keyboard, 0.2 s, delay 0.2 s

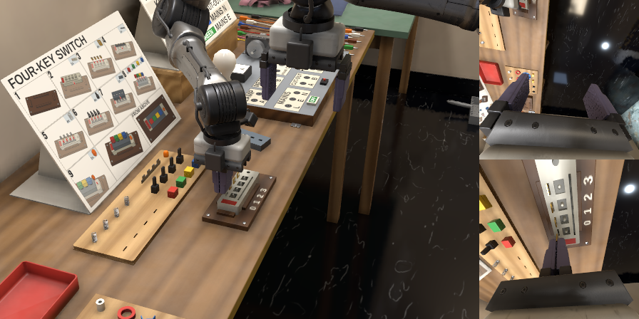R -31 660 975, 0 100 1, 94 0 -34, 1. L 93 387 803, 0 100 0, 94 0 -34, 94. Base. Camera 1528, 0 53 85, 100 0 0

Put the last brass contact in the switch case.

R> f1 x1
